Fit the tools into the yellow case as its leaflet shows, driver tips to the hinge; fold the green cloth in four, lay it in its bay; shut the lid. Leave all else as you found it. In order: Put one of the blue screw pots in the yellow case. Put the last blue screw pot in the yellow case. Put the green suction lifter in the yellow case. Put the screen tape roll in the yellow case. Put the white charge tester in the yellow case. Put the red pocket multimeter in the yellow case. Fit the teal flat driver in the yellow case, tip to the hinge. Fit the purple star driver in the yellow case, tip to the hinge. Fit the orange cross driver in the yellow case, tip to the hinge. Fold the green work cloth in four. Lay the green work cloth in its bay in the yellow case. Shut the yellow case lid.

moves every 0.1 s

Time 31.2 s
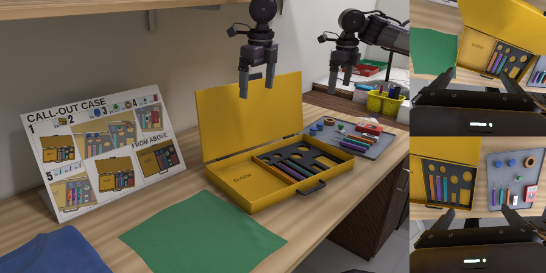C526 R613585516500600500568500573110e690554476 L537572468500600500568500573110e536474400

R502500500 L502499500
B500503501
B499509502
R500499499 B499518504
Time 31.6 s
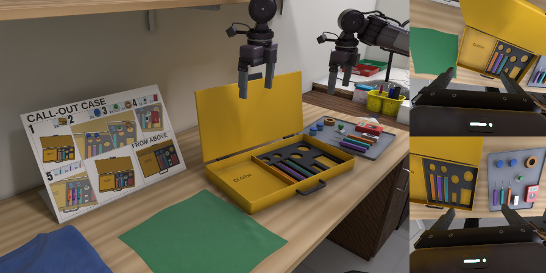C526 R612585515500600500568500574110e689554475 L536572466500600500568500574110e535474398

B498527506
B497535508
B497542510
B497548511
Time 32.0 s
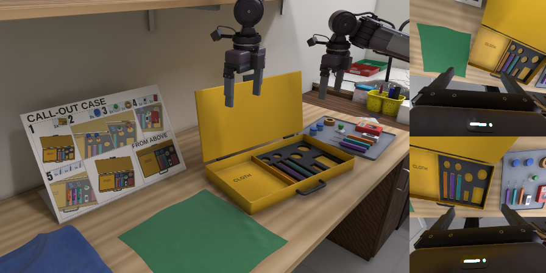C526 R599585500500600500566500575110e678554464 L524572449500600500566500575110e526474383

B496551512
B495553512
B496554512
B496554512
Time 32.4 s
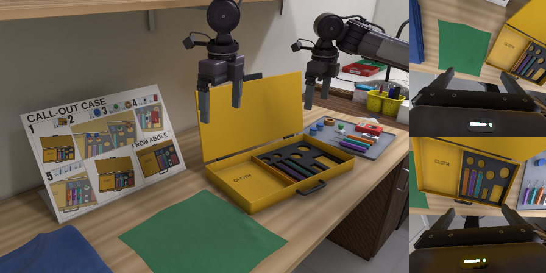C526 R582585478500600500563500578110e663554445 L509572425500600500563500578110e514474360

B496552512
B496549511
L502499501 B497544510
B497538509
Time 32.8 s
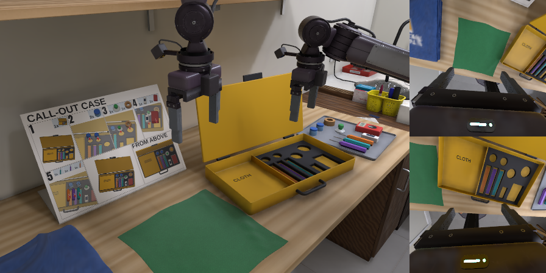C526 R567585458500600500560500580110e649554428 L496572402501600500560499580110e503474337

B498530507
B498522505
B499513503
hold
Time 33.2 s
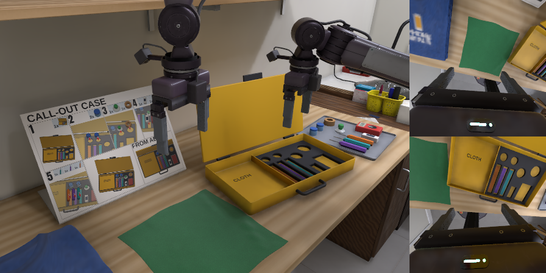C526 R561585451500600500559500581110e642554419 L491572393500600500559499581110e498474327

hold
hold
hold
hold
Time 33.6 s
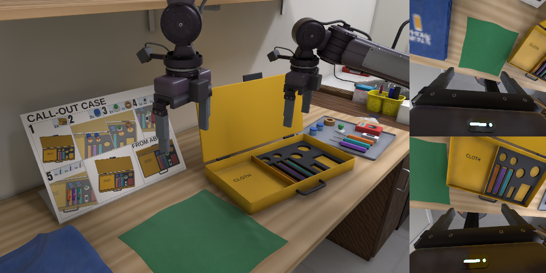C526 R562585452500600500559500581110e642554420 L492572395500600500559500581110e498474327

hold
hold
hold
hold
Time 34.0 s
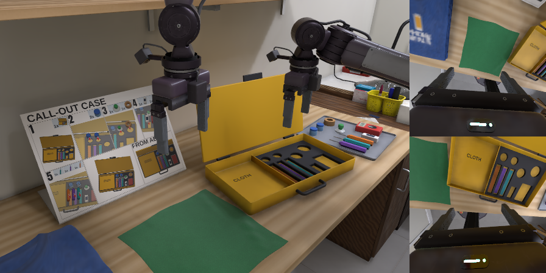C526 R562585451500600500559500581110e642554420 L491572394500600500559500581110e498474326

hold
hold
R499498500501500501500
R495496502502499502500
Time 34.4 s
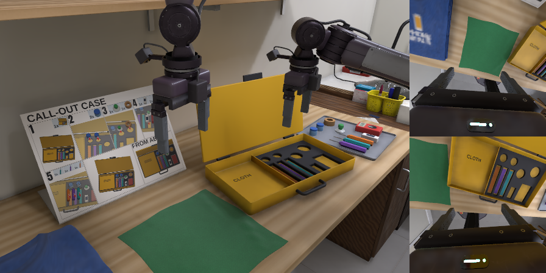C526 R561584451499600501559500581110e642554420 L491572394500600500559500581110e498474326

R489493506504498504500
R483489508507496507500
R478485509509495509500
R473481510510495510500
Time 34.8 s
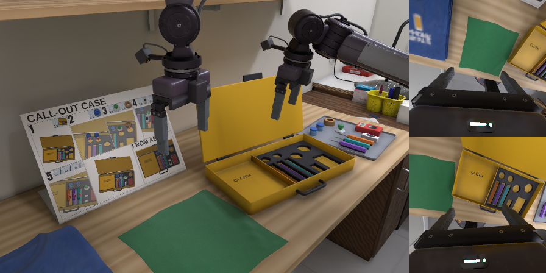C526 R553580454490599510555497584110e641555427 L491572394500600500559500581110e498474326

R470478509511493512500
R467475507513491513500
R466472505513490514500
R467472503513489515500
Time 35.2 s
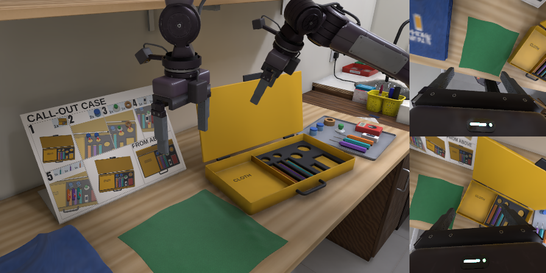C526 R538569457469592526545490589110e637554443 L491572394500600500559500581110e498474326

R469473501513488515500
R473475499513486514500
R478478497512485512500
R484484497511485510500
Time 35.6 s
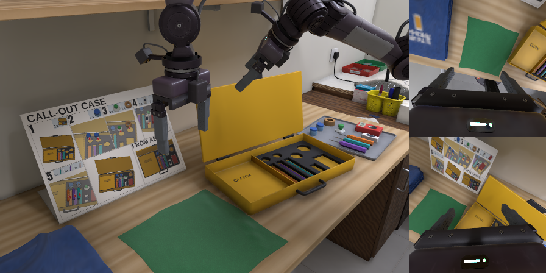C526 R525558457445577534529479593110e634547466 L491572394500600500559500581110e498474326

R491491500510485507500e495469549
R499499506509486504500e498464547
R506506513507487501500e505459545
R514511521506490497500e508456540
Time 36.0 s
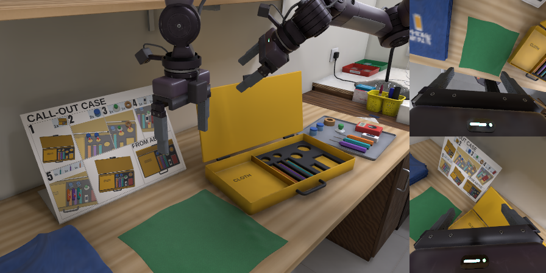C526 R524558461433568531509466594110e634531488 L491572394500600500559500581110e498474326

R523514529504493494500e512454535
R531516537502497492500e517452530
R539517544501501490500e521452524
R545515548499504489500e525454518
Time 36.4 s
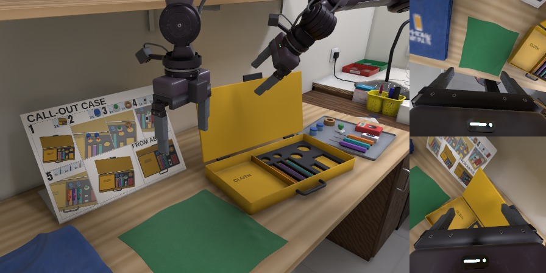C526 R539565478442575532502462593110e642509502 L491572394500600500559500581110e498474326

R551513550497508488500e527458512
R556510548495512489500e530461506
R560507544494514489500e532466501
R561505538493516490500e532472497
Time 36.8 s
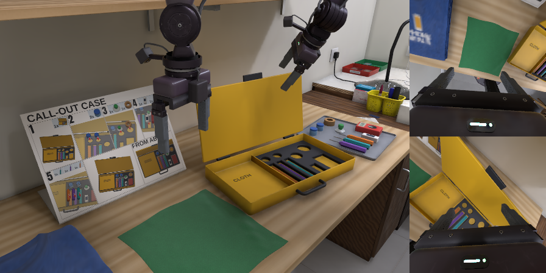C526 R564570500462586534514469594110e657491504 L491572394500600500559500581110e498474326

R560503530491518492500e531477492
R558502522490519493500e530482491
R554503514490519495500e527487488
R548503506490518496500
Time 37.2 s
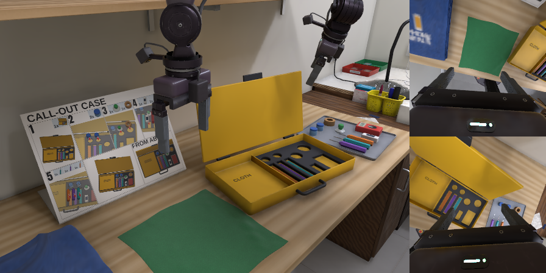C526 R589571509479593529539481590110e672482499 L492572394500600500559500581110e498474326

R542502501490517497500
R536503497490516498500
R530503493490514499500
R524502491491512499500e513503490 Le499500502
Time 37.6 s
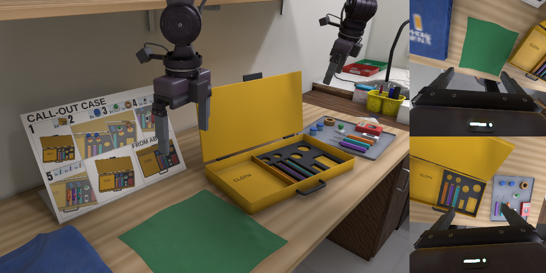C526 R604573507487598517559494581110e683481493 L492572394500600500559500581110e498474326

R518502491493510499500e510505491
R513501492494508500500e507504494
R509501494496505500500e504502496
R506501496498503500500
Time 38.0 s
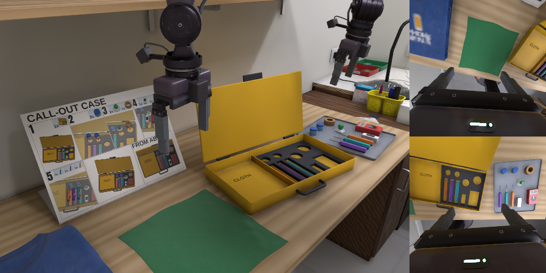C526 R609573504488599511567500574110e687483489 L492572394500600500559500581110e498474327

R502499498499501500500
hold
hold
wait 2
R501499498
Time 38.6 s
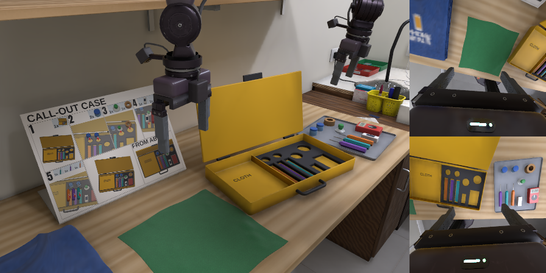C526 R609573504488599510567500574110e688483489 L491572394500600500559500581110e498474327

R501498497
hold
hold
hold
R501501499 L500501499
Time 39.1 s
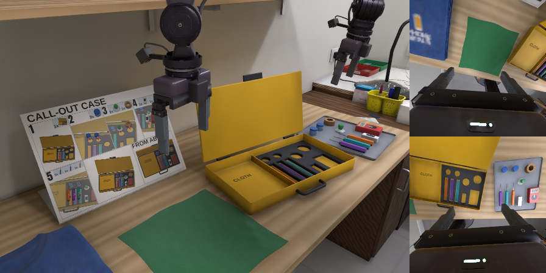C526 R609573504488599510567500574110e688483489 L492572394500600500559500581110e498474327

R501505499e498504502 L500504499e500507501
R500510499e498511502 L501510498e500513501
R500515499e498517502 L501515498e500517501
R500519499e498519502 L500520499e500520502
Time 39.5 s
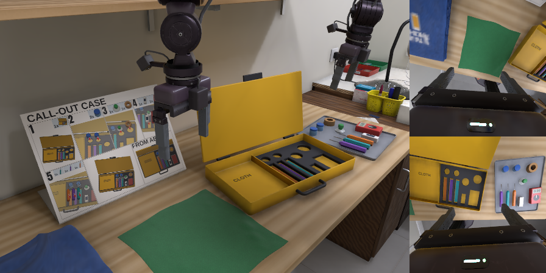C526 R609578504488599510567500574110e688487489 L492576394500600500559500581110e498479326

R501524498e497521503 L500525499e499524502
R500526499e497522503 L501527499e499525502
R501524499e497521502 L501524499e499523502
R501518499e498518501 L501518499e500519502
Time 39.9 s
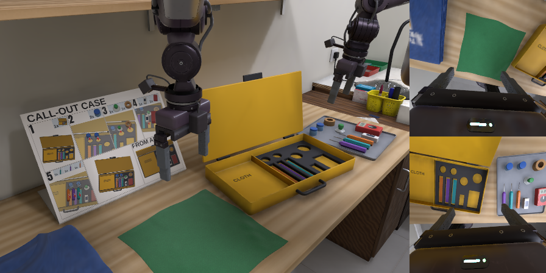C526 R609589504489599510567500574110e687497489 L491588394500600500559500581110e498489327

R501515499e498516502 L501515499e500517501
R501517499e498519502 L501517498e500519501
R501521499e498522502 L501522498e500522502
R500521499e498522502 L500522499e500522502
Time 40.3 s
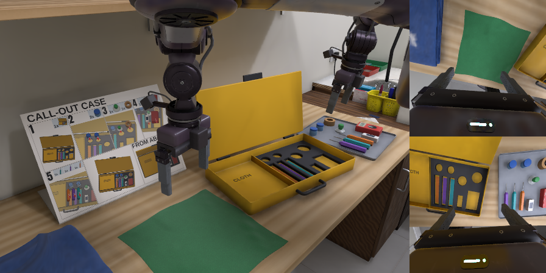C526 R610598504488599510567500574110e687506489 L492596394500600500559500581110e498498327

R500522499e498522502 L500522499e500522502
R500520499e498522502 L500520499e500522501
R501521499e498522502 L501521499e500522502
R501521498e498522502 L501521499e500522502
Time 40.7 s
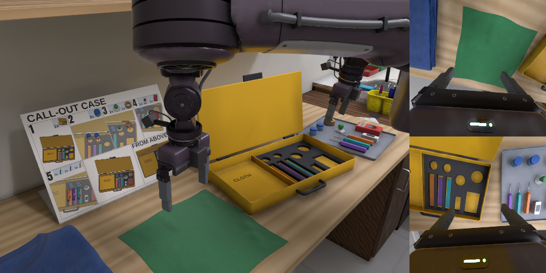C526 R609608504489599510567500574110e687516489 L491606394500600500559500581110e498508327

R501521499e498522502 L501521499e500522502
R500520499e498522502 L500520499e500522501
R500518499e499522501 L500518499e500521501
R500513499e499520500 L500514499e500518501
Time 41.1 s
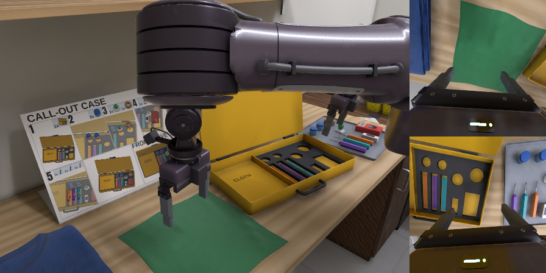C526 R609617504488599510567500574110e687526489 L491616394500600500559500581110e498517327

R501507499e499512501 L501508499e500511501
hold
R501501498
hold
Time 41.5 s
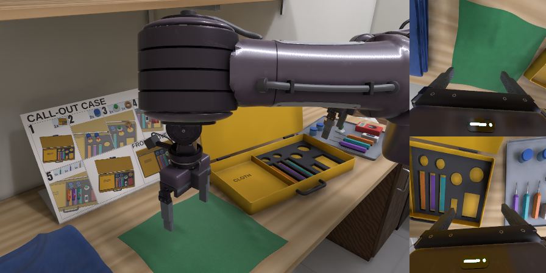C526 R609619504488599510567500574110e688529489 L492617394500600500559500581110e498520326

hold
hold
R502501516500500500460
R504503535500500500460
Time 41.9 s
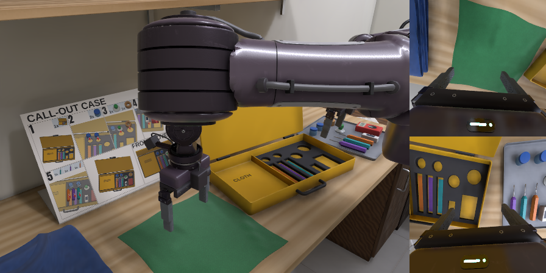C526 R610620509489599510567500574110e687529489 L492618394500600500559500581110e498520327

R506505549500500500460
R507506557
R506505561501500500460
R507505560501501500462
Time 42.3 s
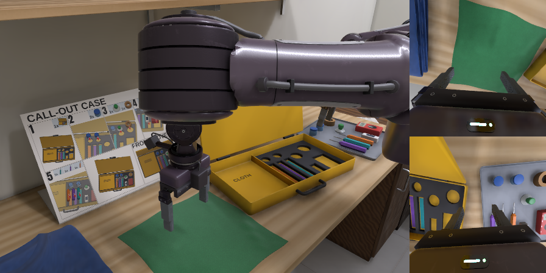C526 R612622535489599510567500574058e682528493 L492618394500600500559500581110e498520326

R506506556
R505508549501500500500
R502514530
R499519511
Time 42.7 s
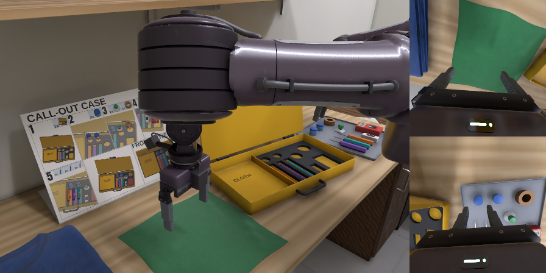C526 R614628553489599510567500574042e672527499 L492618395500600500559500581110e498520326

R499513501
R500503498
hold
hold
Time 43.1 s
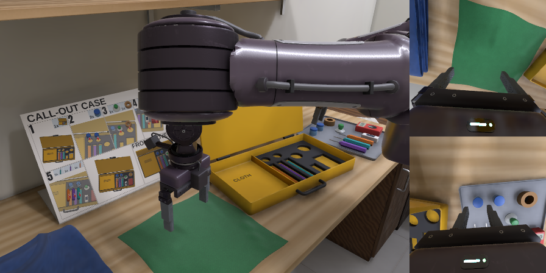C526 R613630553489599510567500574042e670528500 L492618394500600500559500581110e498520326

R500511500
R499522502
R498525502e483503507
R497520501e484503506
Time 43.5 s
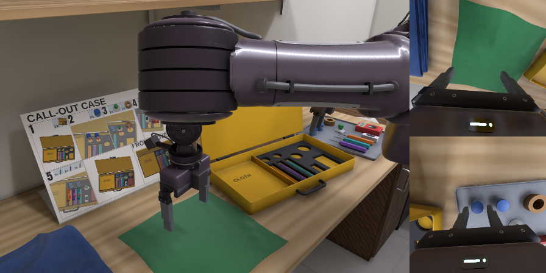C526 R613639554489599510568500574042e666529502 L492618394500600500559500581110e498520326

R499510500e490502504
R501503498
hold
R500498499500500500483
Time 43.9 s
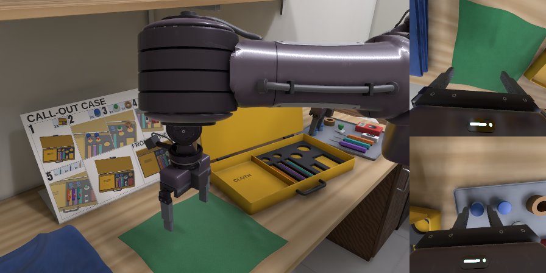C526 R613642554489599510568500574042e664530503 L492618394500600500559500581110e498520326

hold
R500499499
hold
hold
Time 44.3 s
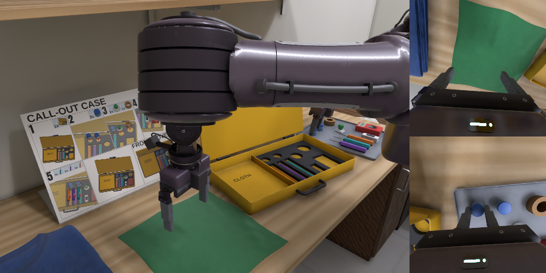C526 R612642554489599510568500574029e664530503 L492618394500600500559500581110e498520326

hold
hold
hold
R503482495
R506467489
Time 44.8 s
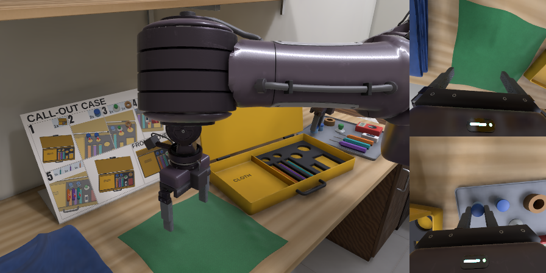C526 R613637553489599511568500574029e666529502 L491618395500600500559500581110e498520326

R509465472500502500500
R506472455500504500500
R489480450500504500500
R469488452500504500500
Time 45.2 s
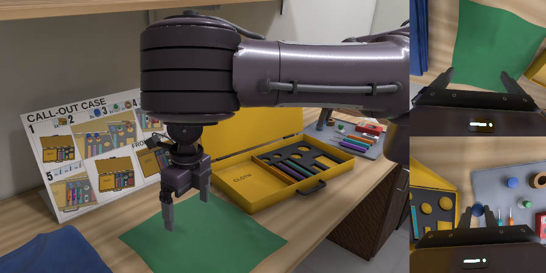C526 R611626535489599512571500570029e680528495 L492617394500600500559500581110e498520326

R456494457499504500500
R450496462499504500500
R449495464500504500500e457495521
R450495464500504500500e452494519
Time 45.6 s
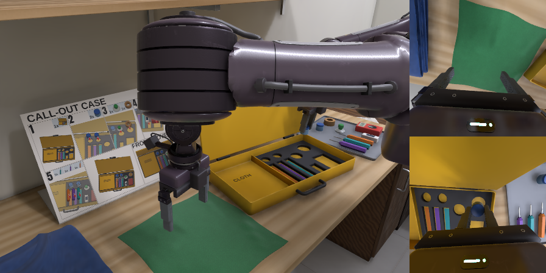C526 R589624518490599512576500565029e667527502 L491618395500600500559500581110e498520327

R450497465500504500500e447497517
R449500466500505500500e441499514
R447505469500506501500e438501509
R449512472500506501500e438505503
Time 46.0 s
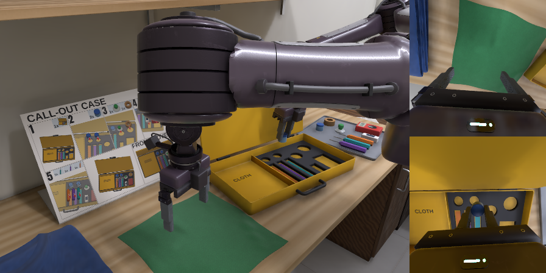C526 R566626504491599513581500559029e642526507 L492618394500600500559500581110e498520326

R458519476500506500500
R469523481500505500500
R484522490
R496518498500501501500
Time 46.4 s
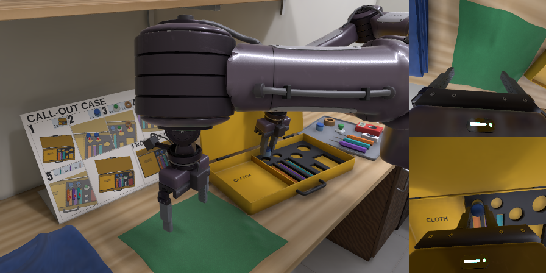C526 R554636498492599514584499554029e623531506 L491618394500600500559500581110e498521326

R501510502
R501503501
hold
hold
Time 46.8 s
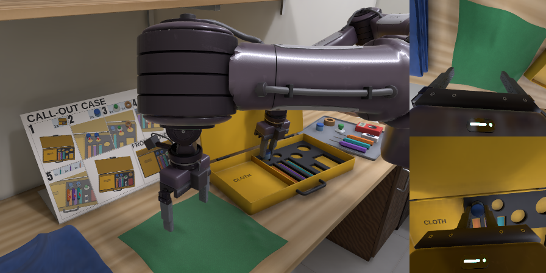C526 R554638498492599514584500554029e622532506 L492618394500600500559500581110e498521326

R501500498
R502501497
R502503497
R501505499
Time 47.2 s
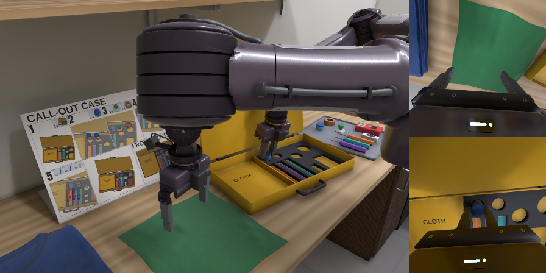C526 R554639497492599514584500554029e622533506 L492618394500600500559500581110e498521326

R501506500
R501506500
R501503499
hold
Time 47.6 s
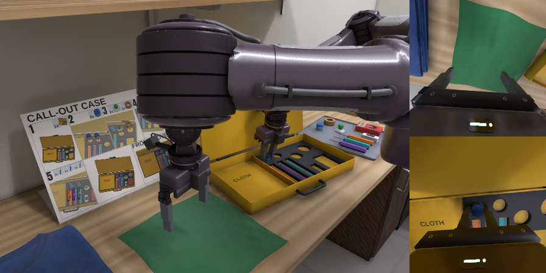C526 R554641497492599514584500554029e622534505 L491618394500600500559500581110e498521326

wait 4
R501499500
hold
hold
R501500500500500500510
R501500500500500500506
hold
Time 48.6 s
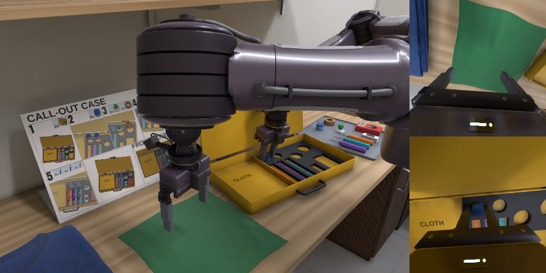C526 R554641498492599513584500554033e622534505 L491618394500600500559500581110e498521326

hold
hold
hold
R502496499
R505483499
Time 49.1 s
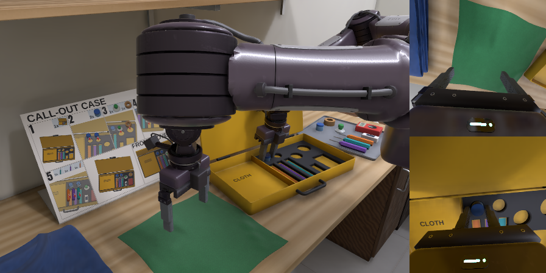C526 R554640497492599513584500554035e622534506 L491618394500600500559500581110e498521326

R512470502e515484504
R529473514500498500500e534483506
R546483526500496500507e551487505
R554491533500495500500
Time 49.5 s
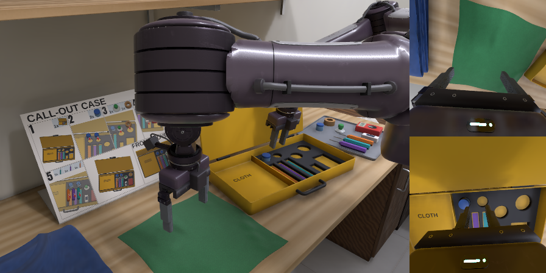C526 R566630504491599513583500556035e638528508 L491618394500600500559500581110e498520326

R554494535500495500500
R554495535500495500500
R552494535500495500500
R551493536500495499500
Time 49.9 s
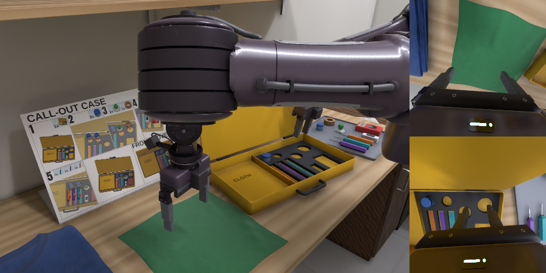C526 R590628520490599512578500563042e664527503 L492618394500600500559500581110e498520326

R550492538500495499500
R547493541500495500500
R544494544500495500500
R540495548500495500500
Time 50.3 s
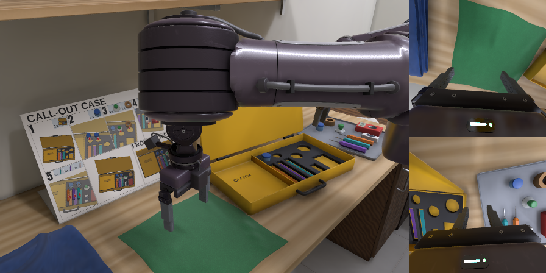C526 R609625536489599511573501568042e678527496 L492618394500600500559500581110e498520326

R534496551501495500500
R527501550501495499500
R519506546501496499500
R509513530e476499514
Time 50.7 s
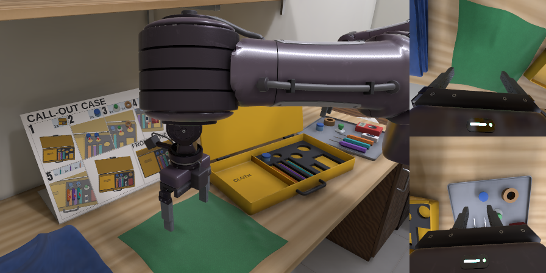C526 R623626561488599510568500574042e673528499 L492618394500600500559500581110e498520326

R502518512
R499511502
hold
R501499498
